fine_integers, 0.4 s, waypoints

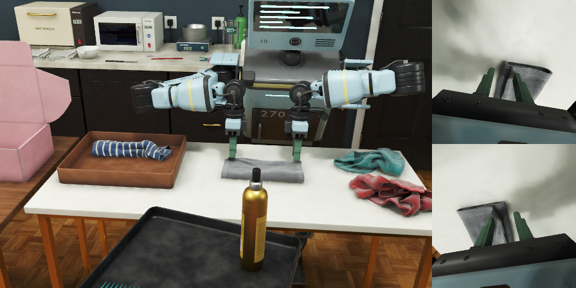R 387 -188 842, 15 0 -99, -99 0 -15, 40. L 387 23 844, 15 -1 -99, 99 1 15, 39. Base. Camera 1670 -118 1477, -90 -9 -43, -10 99 1
38745,-18830,84168,-21390,21420,-1577,3972,38724,2283,84378,21359,21460,1543,3897,0,0,0

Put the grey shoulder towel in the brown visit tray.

39031,-18863,85963,-21793,21854,-723,4579,39069,2314,86088,21810,21899,711,4640,-24,25,2
